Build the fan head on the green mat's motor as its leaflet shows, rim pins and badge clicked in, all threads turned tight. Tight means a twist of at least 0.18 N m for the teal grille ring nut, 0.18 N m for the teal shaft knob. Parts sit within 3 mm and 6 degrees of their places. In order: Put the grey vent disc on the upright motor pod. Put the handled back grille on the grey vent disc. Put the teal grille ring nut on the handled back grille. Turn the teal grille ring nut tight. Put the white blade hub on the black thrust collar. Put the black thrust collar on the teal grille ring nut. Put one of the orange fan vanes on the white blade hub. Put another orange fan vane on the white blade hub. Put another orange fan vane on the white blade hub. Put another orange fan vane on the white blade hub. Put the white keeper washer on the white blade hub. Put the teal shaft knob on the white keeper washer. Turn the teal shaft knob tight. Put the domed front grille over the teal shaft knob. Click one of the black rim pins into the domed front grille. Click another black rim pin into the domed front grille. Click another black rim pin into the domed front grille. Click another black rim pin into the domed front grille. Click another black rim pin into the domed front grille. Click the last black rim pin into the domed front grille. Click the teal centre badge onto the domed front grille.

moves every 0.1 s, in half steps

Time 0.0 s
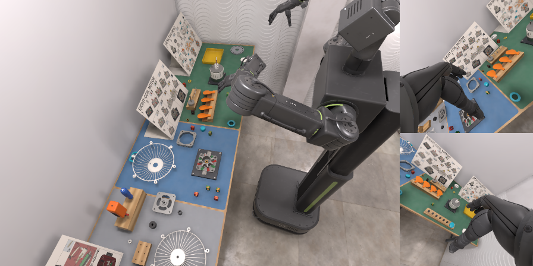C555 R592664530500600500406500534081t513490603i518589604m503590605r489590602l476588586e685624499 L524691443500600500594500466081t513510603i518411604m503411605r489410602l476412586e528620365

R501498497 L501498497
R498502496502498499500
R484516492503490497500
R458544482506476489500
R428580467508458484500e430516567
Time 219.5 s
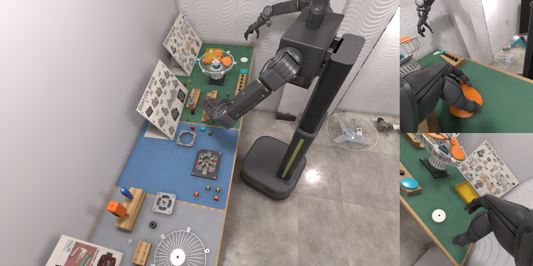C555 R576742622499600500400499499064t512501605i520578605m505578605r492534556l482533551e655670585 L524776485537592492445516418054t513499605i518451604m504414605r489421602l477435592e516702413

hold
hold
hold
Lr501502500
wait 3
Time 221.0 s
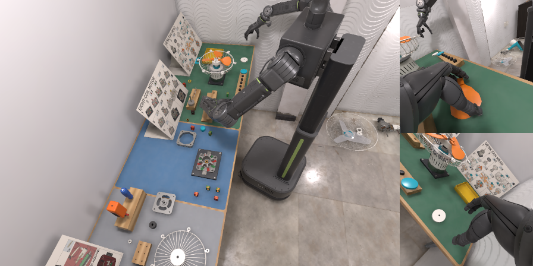C555 R576742622499600500400499499064t512501605i520578605m505578605r492534556l482533551e655670585 L525776485540591491444516419081t513508603i518420606m504410604r489412601l476416588e517702414

Lr500492498l500491495
Lt500503499m500499500r500496499l500495497
hold
hold
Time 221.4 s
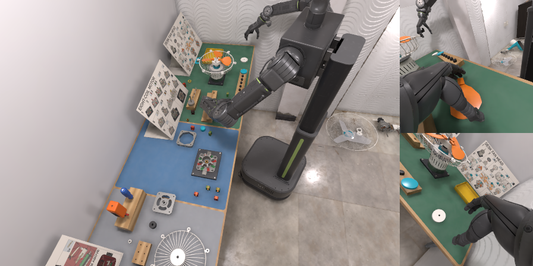C555 R576742622499600500400499499064t512501605i520578605m505578605r492534556l482533551e655670585 L525776485540591491444516419081t513513601i518408603m504408604r489407600l476410584e517702414

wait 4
L500498497
hold
hold
L500496497
L500486497
L500474497
L500460497
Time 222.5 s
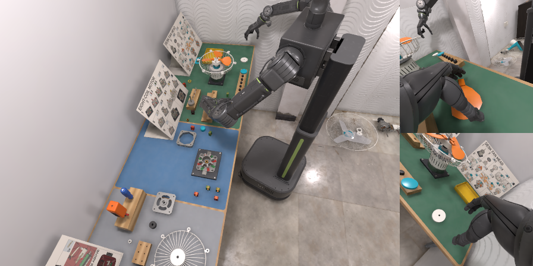C555 R576742622499600500400499499064t512501605i520578605m505578605r492534556l482533551e655670585 L524775485540591491444516419081t513513601i518408603m504408604r489407600l476410584e516701413

L502452499502496499500e484476479
L500458500503488498500
L501470502505480496500
L501484502505470496500
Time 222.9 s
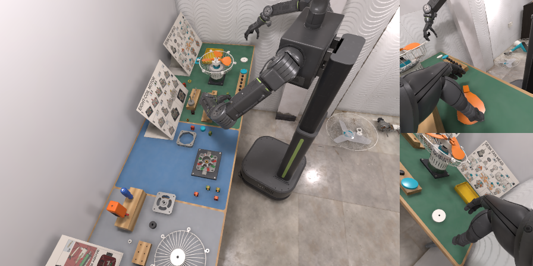C555 R576742622499600500400499499064t512501605i520578605m505578605r492534556l482533551e655670585 L524768485540591494447517417081t513513601i518408603m504408604r489407600l476410584e514698408

L501490502508462497500
L502492503509456496500
L502496503509454496500
L502498503509454496500
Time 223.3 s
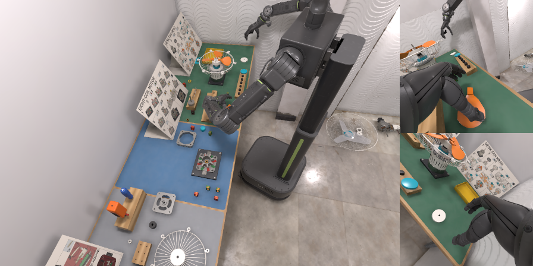C555 R576742622499600500400499499064t512501605i520578605m505578605r492534556l482533551e655670585 L525766487542590506467522408081t513513601i518408603m504408604r489407600l476410584e517698401

L505500504510454497500
L505500504510454497500
L505500504510454497500
L502500503510454497500
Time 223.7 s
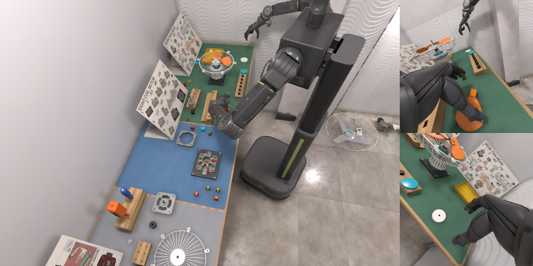C555 R576742622499600500400499499064t512501605i520578605m505578605r492534556l482533551e655670585 L525766489539589524497528404081t513513601i518408603m504408604r489407600l476410584e522698394

L504500505510456497500
L504500505510456497500
L505500504510454497500
L505502504510454497500
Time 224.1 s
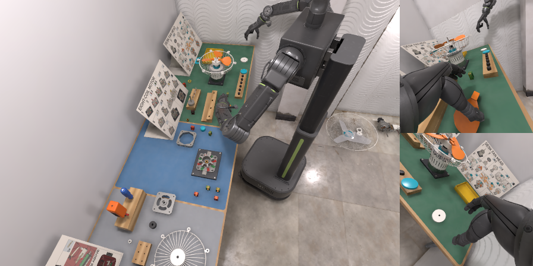C555 R576742622499600500400499499064t512501605i520578605m505578605r492534556l482533551e655670585 L525766490534586537520532407081t513513601i518408603m504408604r489407600l476410584e527700389

L505502504509454496500
L506502505509454496500
L506500505510454497500e536522491
L508500507509454498500e544528492
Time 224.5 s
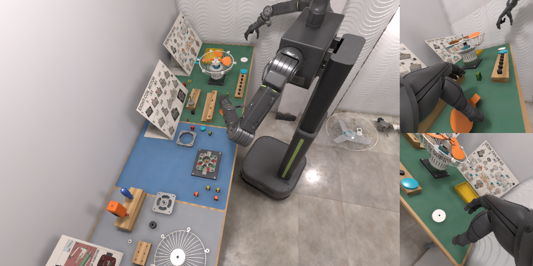C555 R576742622499600500400499499064t512501605i520578605m505578605r492534556l482533551e655670585 L526766492522583551548537420081t513513601i518408603m504408604r489407600l476410584e532702386

L506500505509456498500e549532495
L506502505508458497500
L506502505508460497500
L505500504506468498500
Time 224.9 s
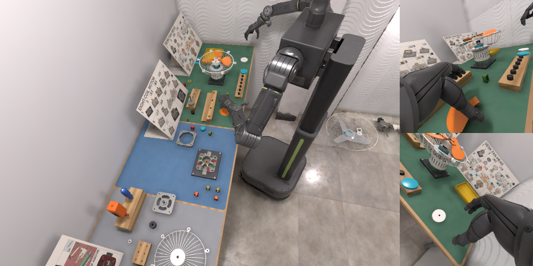C555 R576742622499600500400499499064t512501605i520578605m505578605r492534556l482533551e655670585 L526766493510580559567539437081t513513601i518408603m504408604r489407600l476410584e540707386

L504500502504478499500
L503500500503488500500
hold
hold
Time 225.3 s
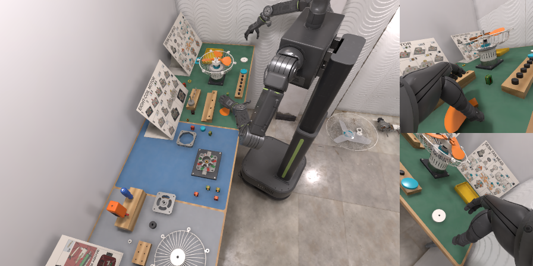C555 R576742622499600500400499499064t512501605i520578605m505578605r492534556l482533551e655670585 L526766494504579561573540444081t513513601i518408603m504408604r489407600l476410584e543710386

hold
hold
Li499500500m500507501r500502501
Lt499499501i497501501m500531495r500519502l501509504
Lt500498501i496502501m501549478r501550487l503534505
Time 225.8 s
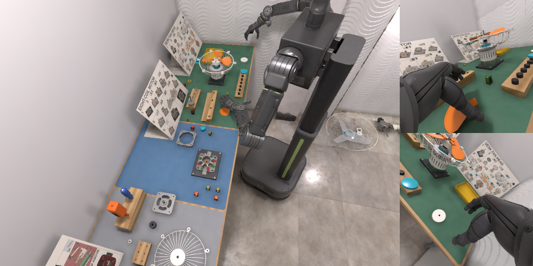C555 R576742622499600500400499499064t512501605i520578605m505578605r492534556l482533551e655670585 L526766494504579561573540444081t513513602i517408603m504417604r489411601l476411585e543710386

Lt500497502i496503501m501545463r502555466l506554486
Li498502501m499526466r502539457l505547466
Li498498499m500511478l504525462
Li498500500r501502487
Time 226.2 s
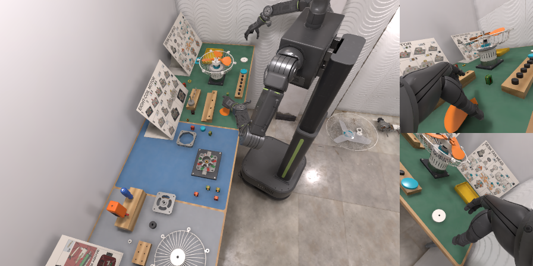C555 R576742622499600500400499499064t512501605i520578605m505578605r492534556l482533551e655670585 L526766494504579562573540444061t513511603i514412604m505463565r491467560l482468555e543710386

Li499500500m501501496l500500492
Lr500500498
Lr500500496l500500499
Lt500497501i500503501r500500497
L500502497t500492501i500509500
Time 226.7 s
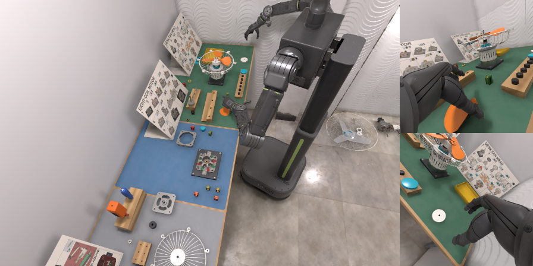C555 R576742622499600500400499499064t512501605i520578605m505578605r492534556l482533551e655670585 L526766494504579561573540444060t513510603i513411604m506463563r492467556l482467550e543710386

L502504496t500490497i500511496
L502506496503498500500t500489493i500511492
L502508496t500489487i500511487
L503508498t500489488i500511490
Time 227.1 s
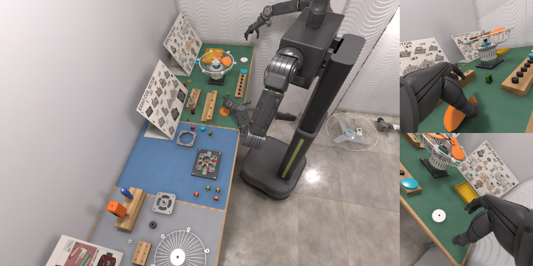C555 R576742622499600500400499499064t512501605i520578605m505578605r492534556l482533551e655670585 L526767494503578562573541445039t513496598i513427597m506463563r492467556l482467550e545710386

L502508496501498502500t500488492i500510494
L502508496t500489497i501510499
L502508496501498502500i501505500
L502506496t501497500i501505500
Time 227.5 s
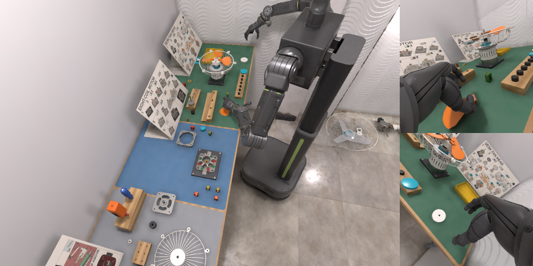C555 R576742622499600500400499499064t512501605i520578605m505578605r492534556l482533551e655670585 L527769493502578563573541446020t513483591i514439592m506463563r492467556l482467550e546711387

L502506496i500503500
L504506495503498500500
L504508495t500498500
L504508495t499500500i500501500
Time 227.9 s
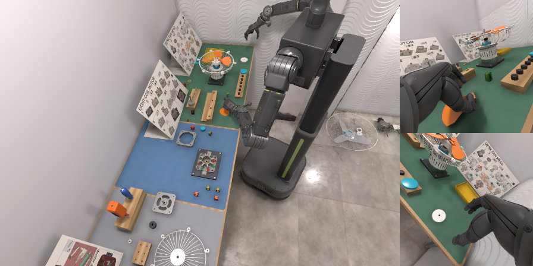C555 R576742622499600500400499499064t512501605i520578605m505578605r492534556l482533551e655670585 L527770493501577563574542447017t514482591i514442592m506463563r492467556l482467550e548712387

L502508496501498502500t500497499i501504499m500500498r500500498l500500499
L502508496t500498500i500500499m499500500r500500499l500499500
L502508496t500498499i500501499
L502508496501498502500t500499500i499498500m500500501r500500501
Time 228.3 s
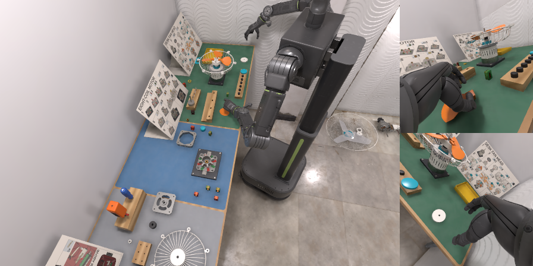C555 R576742622499600500400499499064t512501605i520578605m505578605r492534556l482533551e655670585 L527772493500577564574543448014t514480590i514443591m505463562r492467555l482467550e549713387

L502508496i500499501
L502508496l500501500
L502506496
hold
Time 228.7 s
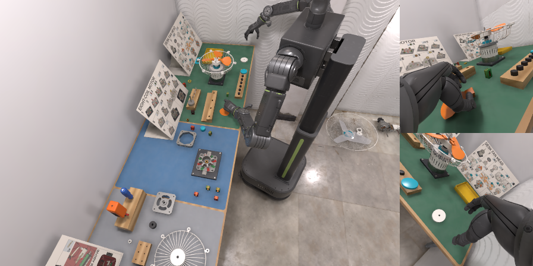C555 R576742622499600500400499499064t512501605i520578605m505578605r492534556l482533551e655670585 L528773492499577564574544449014t514479590i514442592m505463562r492467556l482467550e550713387

L500502497
hold
hold
hold
L498508501503498500500
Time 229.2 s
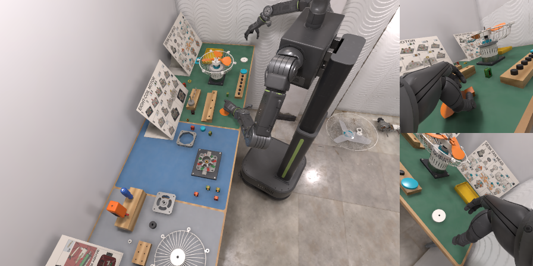C555 R576742622499600500400499499064t512501605i520578605m505578605r492534556l482533551e655670585 L528773492499577564574543449014t514479590i514442592m505463562r492467556l482468550e550714388

L498514504
L496518505
L495518506
L495516504
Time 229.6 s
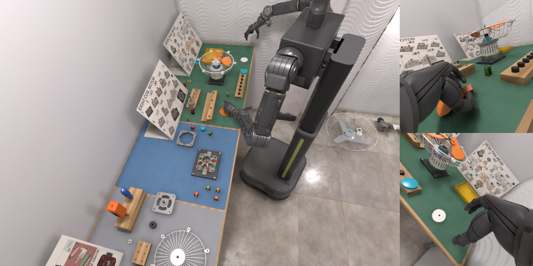C555 R576742622499600500400499499064t512501605i520578605m505578605r492534556l482533551e655670585 L527776494499576565574544450014t514479590i514442592m505463562r492467556l482468550e551715390

L495514504
hold
hold
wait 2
Lt500498500i500503500
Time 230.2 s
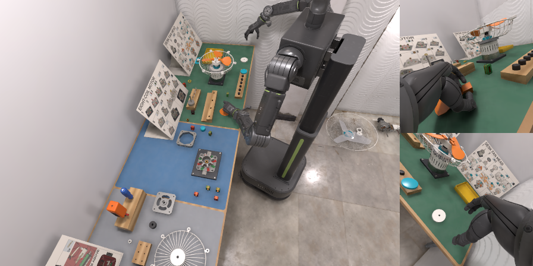C555 R576742622499600500400499499064t512501605i520578605m505578605r492534556l482533551e655670585 L526778494499576565574544450014t514479590i514442592m505463562r492467556l482468550e551716391

Lt500495500i500505500
Li500505500
Li501505500
Li501505500
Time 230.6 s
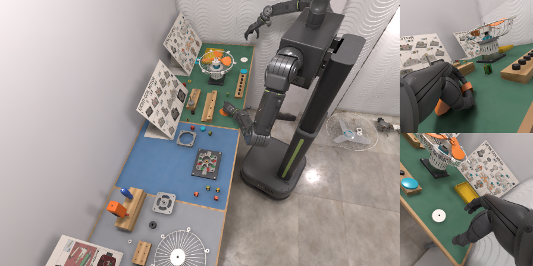C555 R576742622499600500400499499064t512501605i520578605m505578605r492534556l482533551e655670585 L526778494499576565574544450007t514475590i515448592m505463562r492467556l482468550e551716391

Lt501499500i501505500
Lt500501500i500502499
Lt501497498i501504497m500500498r500499498l501499498
Lt501493496i501506495m500500497r500500497
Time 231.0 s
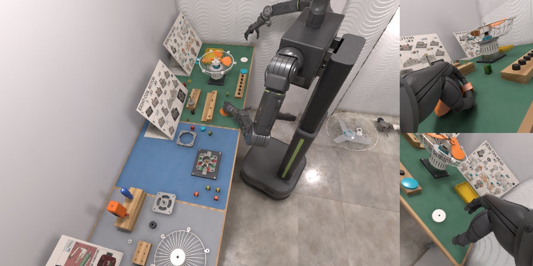C555 R576742622499600500400499499064t512501605i520578605m505578605r492534556l482533551e655670585 L526778494499576565574544450006t514475590i516450591m505463561r492466555l482467549e551716391

Li501506496
Lt501492497i501508497m500500497r500500498l500500498
Lm500500497r500500498l500500498
Lr500500498
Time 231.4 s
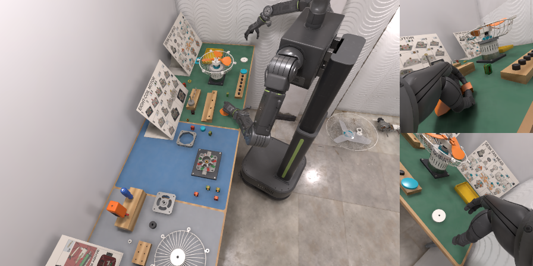C555 R576742622499600500400499499064t512501605i520578605m505578605r492534556l482533551e655670585 L526778494499576565574544450005t515474590i515450592m505463558r492466552l482467547e551716391

Lm500500497r500500498l500500498
hold
Lm500500498r500500498l500500498
Lm500500498r500500498
Le520506500
L502498499m500499498r500499498l500499498e556516501
